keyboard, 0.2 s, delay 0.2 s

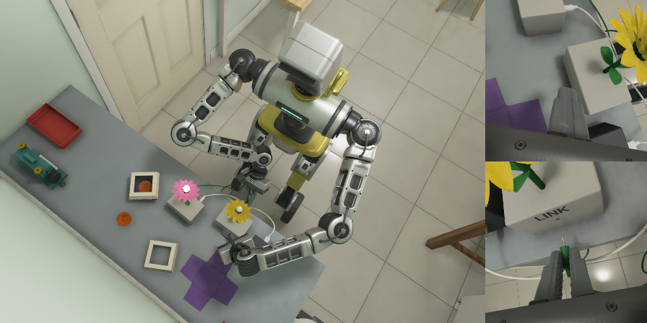R 110 1288 398, -19 80 -57, -79 22 57, 10. L 34 1214 239, -25 82 51, 90 0 44, 0. Base. Camera 1338, 6 91 40, 100 -7 0

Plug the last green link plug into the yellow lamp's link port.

R> x10
